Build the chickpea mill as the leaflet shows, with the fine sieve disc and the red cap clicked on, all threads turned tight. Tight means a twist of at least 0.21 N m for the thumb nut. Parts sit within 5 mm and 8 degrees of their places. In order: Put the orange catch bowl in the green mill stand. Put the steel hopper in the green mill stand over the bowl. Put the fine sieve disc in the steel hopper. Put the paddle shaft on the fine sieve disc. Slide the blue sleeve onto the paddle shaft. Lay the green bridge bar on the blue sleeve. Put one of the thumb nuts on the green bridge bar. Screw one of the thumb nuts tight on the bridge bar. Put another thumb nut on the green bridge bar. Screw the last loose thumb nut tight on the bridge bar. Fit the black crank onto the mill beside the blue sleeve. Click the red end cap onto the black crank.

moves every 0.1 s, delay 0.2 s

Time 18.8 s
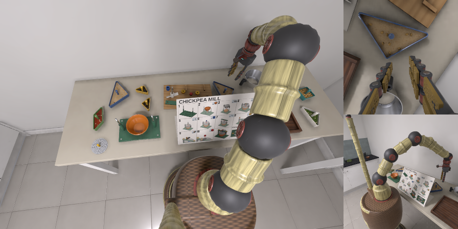C562 R602681419498600502441497581037e571561329

R540510508499500498500
R529510505
R516509503
R506504501
hold
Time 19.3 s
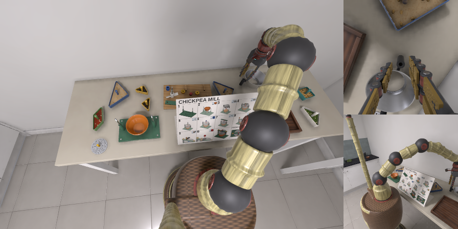C562 R621687423499600499442500581037e582574336

hold
hold
R499499499500501500500
hold
R499501499
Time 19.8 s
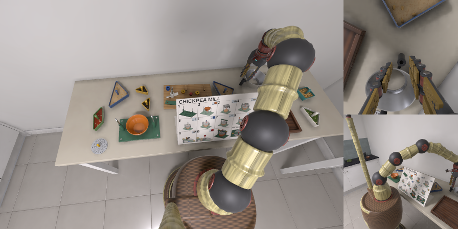C562 R624688424500600500442500581037e583576336

R498507499
R497515499
R498520499
R499518499
R499513498
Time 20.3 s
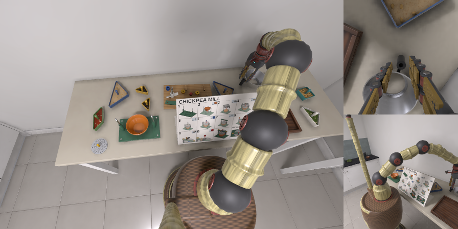C562 R623694424500600500442500582037e583578338

R499506498
R499501498
hold
R499498499
hold
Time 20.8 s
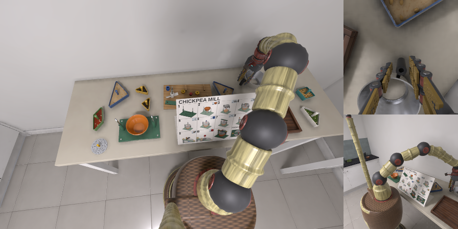C562 R623699424500600500442500582037e584581339

hold
hold
R497497499
hold
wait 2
R499498498500500500463
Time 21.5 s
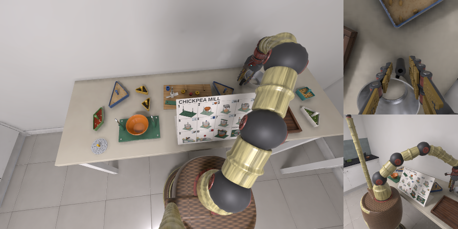C562 R623699424500600500442500582037e584581339

hold
R499498499
hold
hold
hold
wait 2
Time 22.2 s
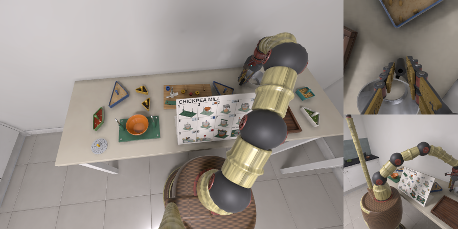C562 R623699424500600500442500582026e584581339

hold
hold
hold
hold
R499496498501500499500
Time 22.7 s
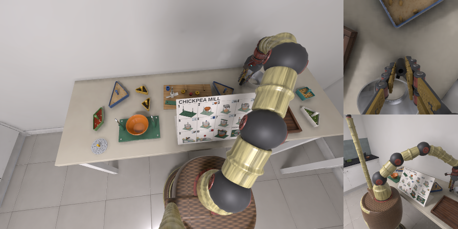C562 R623699424500600500442500582020e584581339

R499489499502500496500
R499479499504500493500
R499465499504500494500
R495454498503500496500
R480456495
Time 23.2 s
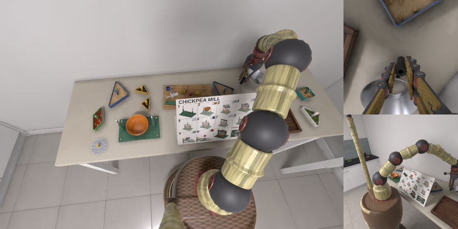C562 R622696423505600503442500582020e581576336

R462466491
R450476490499501499500
R447482489
R446486488500501500500
R447487488500501500500
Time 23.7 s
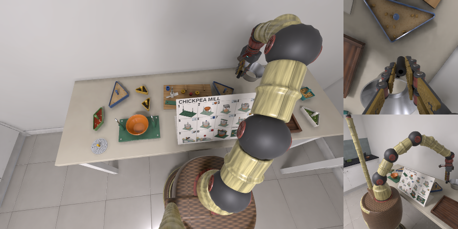C562 R609677421508600505443500582020e571561329

R447488487500501500500
R446490488500501500500
R445490488500501500500
R445491488500501500500
R446491488500501500500
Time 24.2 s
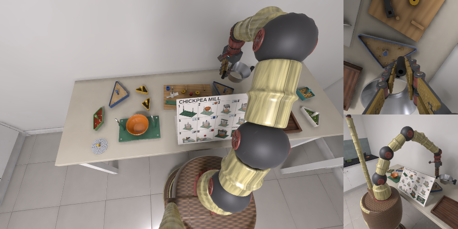C562 R578671415508600505445500583020e558551322

R446491488500502500500
R446491488
R447491488500501500500
R447491487
R448491487500501500500
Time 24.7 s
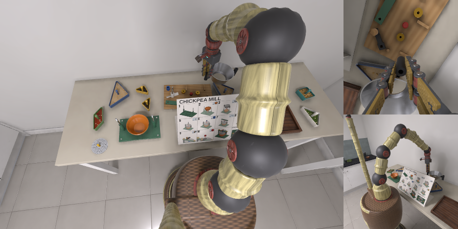C562 R552668409509600505447501585020e545546315

R448491486
R448491484500501500500
R449491483
R449491483500501500500
R450491482
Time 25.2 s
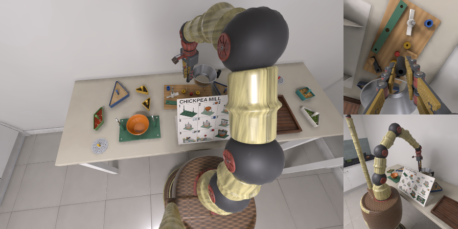C562 R520664401509599504449501586020e534543310

R450491481500501500500
R450491479500501501500
R451491478500501501500
R452491476500501500500
R453490475500501500500
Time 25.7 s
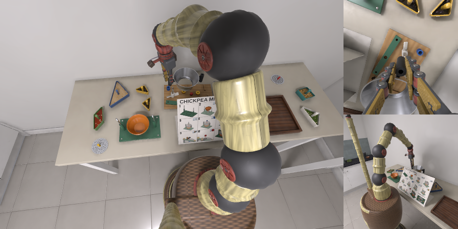C562 R493660392509600504451500587020e524541304

R453490473500501500500
R454491472500501500500
R456491469500501500500
R458491467500501500500
R460491464500501500500
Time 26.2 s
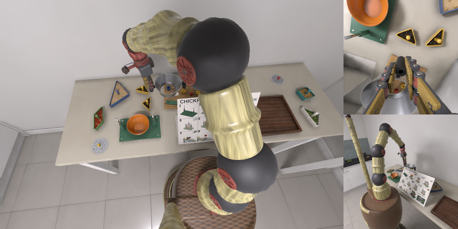C562 R469657380509600504453501588020e515540298

R462491462500501500500
R463491462
R463492462499501500500e482500492
R464494462e482501492
R465495463500501500500e482503492
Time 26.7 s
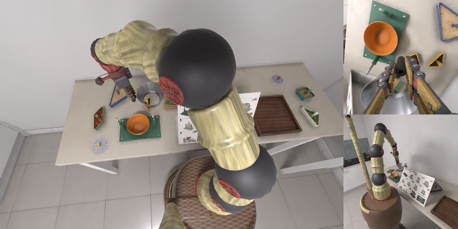C562 R445653359509600504455500589020e508539290

R467497464500501500500e481506492
R469498467500501500500e480507493
R477503475e483507498
R487506484e486507501
R496504493e491506503
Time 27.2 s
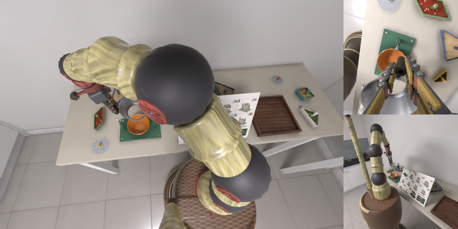C562 R427653341509600504456500590020e501540285

Re494505504
hold
hold
hold
hold
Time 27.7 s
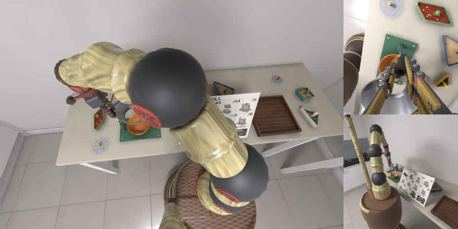C562 R424655338508600504456500590020e498541284

R502497499500500499500
R503497499
hold
hold
hold
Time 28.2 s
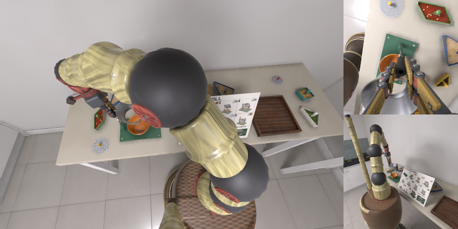C562 R425655338509600503456501590020e498541284

R502505498500501497500
R503511497500501496500
R503512498
R502507499
R503504499501500499500
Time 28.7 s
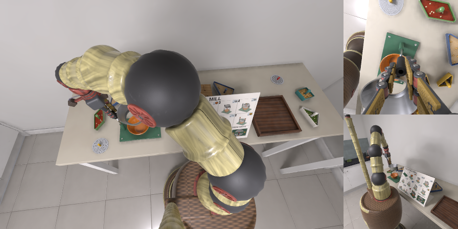C562 R425659338512599503457502590020e496542285

R502503498
R501506498
R501509499
R501512499
R502515499
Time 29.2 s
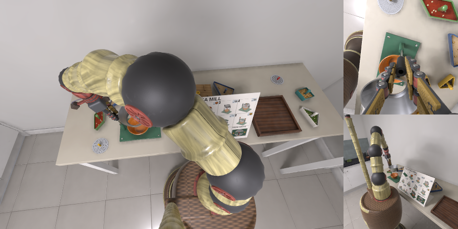C562 R425663338512599504457502590020e495544285

R502516499
R502516499
R501516499
R501516499
R501513499
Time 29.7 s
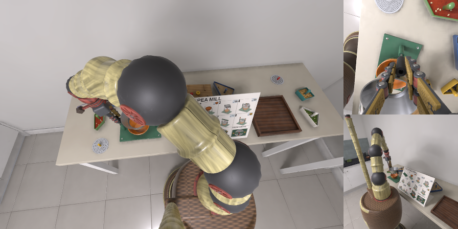C562 R425673338512599504457502590020e492547287

R501510499
R502506499
R502503498
R501500499
R501499499
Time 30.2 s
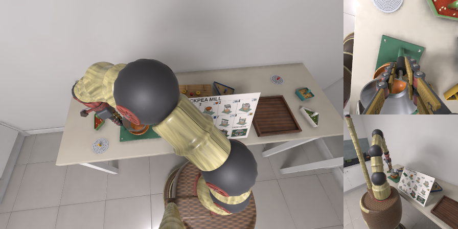C562 R426680338512599504457502590020e489550289

hold
hold
R501500499500500500511
hold
hold
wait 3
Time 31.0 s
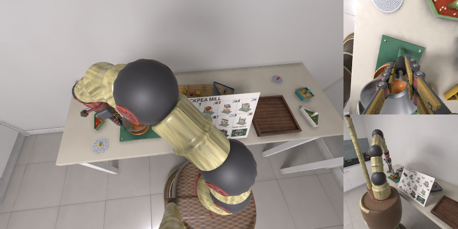C562 R425680338512599504457502590020e489550289

hold
hold
R501493499
R501486499
R501475499
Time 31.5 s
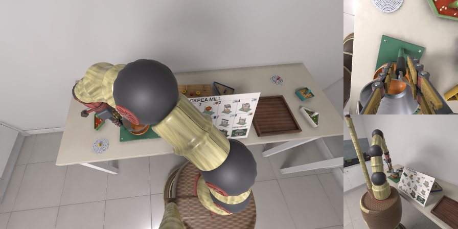C562 R425680338512599504457502590031e489550289

R501464499
R500458498500499500500
R498459496500498501500
R492474492499494501500
R483497486499488501500
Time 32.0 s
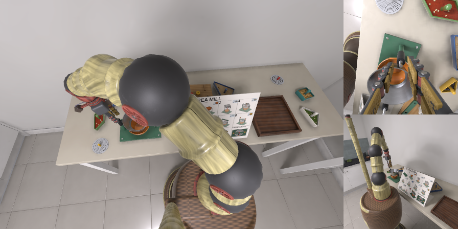C562 R425666338512599504457502590031e494545286

R478518482499484501500
R476525481499482502500
R477526481498482503500
R479526481498483503500
R479527481498483503500
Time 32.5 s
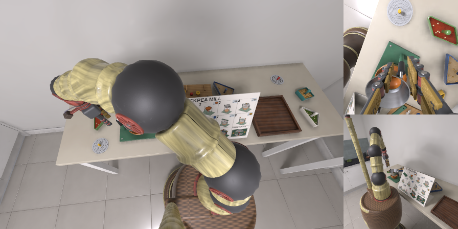C562 R416667331509600505438502578031e490546283

R478528481498483503500
R477528481498483503500
R477529481498482503500
R479530481498483503500
R480529482498484502500
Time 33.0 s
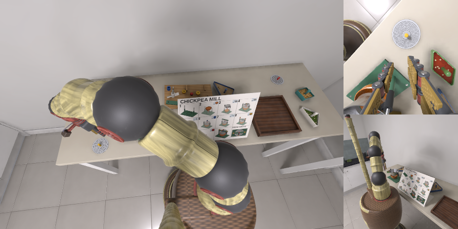C562 R403682321504600503416502554031e480554283

R484524486498487502500
R490518491499492502500
R496510495500496502500
R500503497
hold
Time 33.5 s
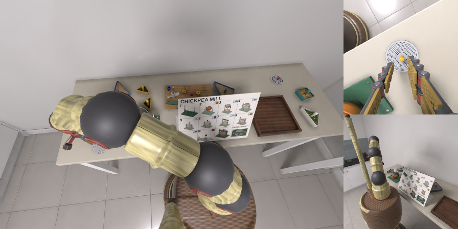C562 R394697314501600500405501531031e471563283

hold
hold
R501505500500500500495
R501512500
R501517499
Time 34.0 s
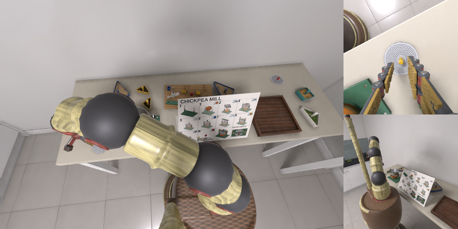C562 R393698313500600500404500530031e470564283

R501517499
R501515499500500500500
R502510499
R501503499
hold
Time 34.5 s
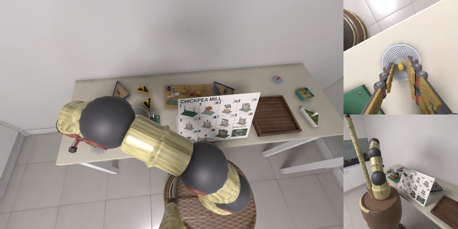C562 R393707313500600500404500530026e467569284

hold
R501498499500500500474
hold
hold
hold
hold
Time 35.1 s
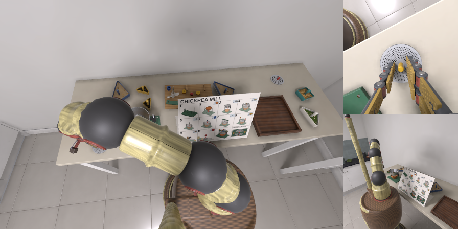C562 R393708313500600500404500530026e467570284

hold
hold
hold
hold
hold
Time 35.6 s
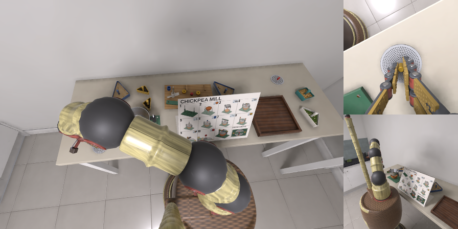C562 R393708313500600500404500530009e467570284

R501497499
R501490499
R501480499
R501466499
R502455500
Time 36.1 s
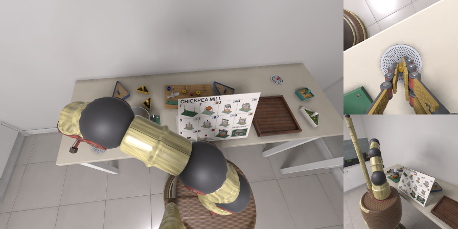C562 R393707313500600500404500530009e467569284

R503449501500501500500
R507448502
R515451506500503500500
R524455511500505500500
R533461515499506499500
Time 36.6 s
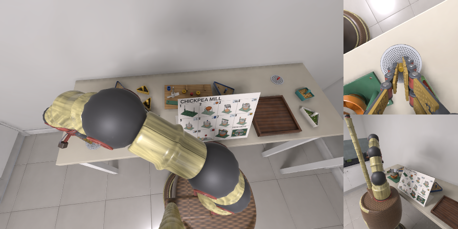C562 R394685314500600500405500530009e476557281

R538466517499507499500
R541472519500508499500
R542474520500508499500
R543477520500508499500
R544480520500509499500
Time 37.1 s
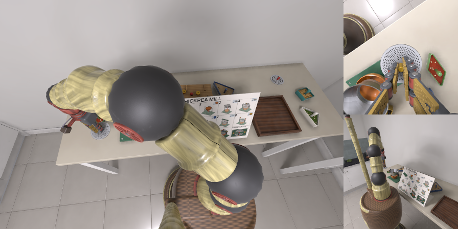C562 R409667321499600499408500540009e493544280

R546484520500509499500
R546487521500509499500
R544495520500508500500
R541505519500508500500
R534519515500506499500
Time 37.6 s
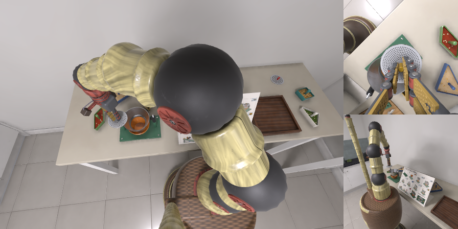C562 R434657333499600499417500556009e509536280

R524527510501504499500
R513526505501503499500
R505518501
R502508499
R502502498
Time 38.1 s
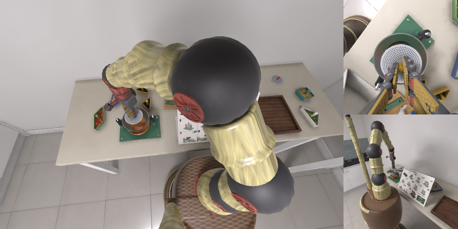C562 R448665340499600499423500563009e512537283

hold
hold
R501506499
R501514499
R501520499501500499500
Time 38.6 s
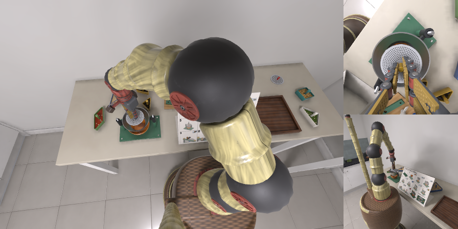C562 R449669341500600499423500564009e511538284

R501520499
R502520498
R502517498
R502512499
R501507499
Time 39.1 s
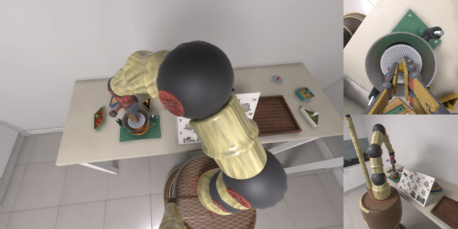C562 R449680340501600500423501564009e507542288

R501505499
R501504499
R501504499
R501504499
R501504499
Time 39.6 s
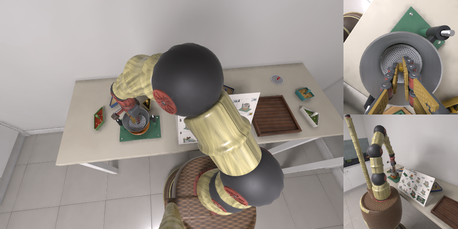C562 R449685340501600500423501564009e505544290

R501504499
hold
hold
R502500499500500499520
hold
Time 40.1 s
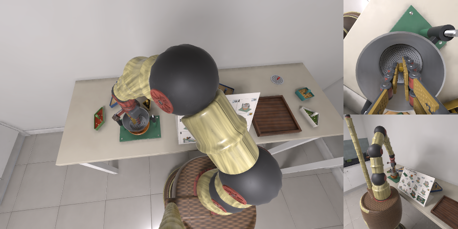C562 R449688341500600500423500564009e504545291

hold
hold
R501498499
hold
R501496498
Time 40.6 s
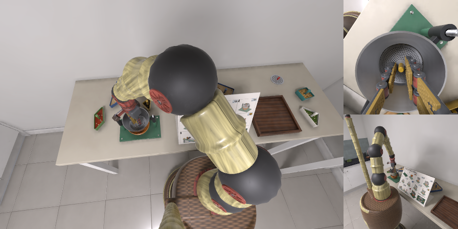C562 R449689341501600500423501564024e504545291

R501489499
R501480499
R501466500
R503457501
R513461514
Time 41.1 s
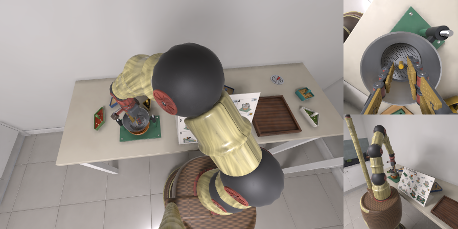C562 R449683340501600500423501564029e505543289

R524474527500499500500
R532487537
R535495540500499500500
R536500540500499500500
R536501539
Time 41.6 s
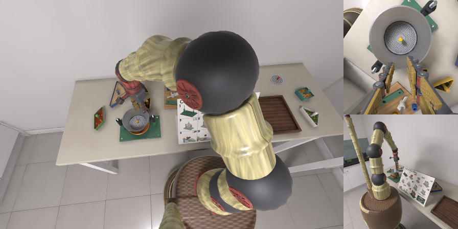C562 R460669353501600500423501563029e514538288

R536503539
R536504539501499500500
R535504540
R535505539
R534505538501499499500
